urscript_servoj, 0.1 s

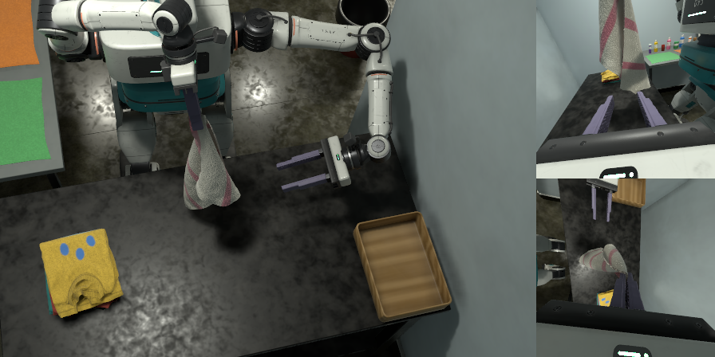R joints 154 1 -101 59 -48 94 -28, 420 50 546, 42 13 -90, 91 -6 42, 3. L joints 88 83 -101 92 164 -74 -99, 419 275 219, 8 -95 -31, -100 -7 -2, 54. Torso joints 284. Base. Camera 1182 7 1882, -41 12 -90, 13 99 7
servoj([2.6810, 0.0126, -1.7666, 1.0383, -0.8334, 1.6484, -0.4801]) # right
rq_move(249) # right
servoj([1.5406, 1.4480, -1.7564, 1.6037, 2.8658, -1.2838, -1.7313]) # left
rq_move(146) # left
set_torso([0.284])
set_base([0.000, 0.000, 0.0000])

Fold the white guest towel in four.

servoj([2.6820, 0.0132, -1.7666, 1.0401, -0.8342, 1.6469, -0.4788]) # right
rq_move(255) # right
